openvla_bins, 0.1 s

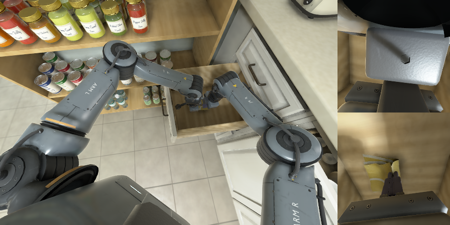R 238 -44 740, -6 31 95, 19 94 -29, 3. L 158 -34 737, 20 20 96, 11 97 -22, 3. Base. Head 31 69. Camera 1184, 0 -36 -93

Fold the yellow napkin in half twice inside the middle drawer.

128 132 129 126 129 128 0 128 132 129 127 128 128 15 128 128 128 128 128
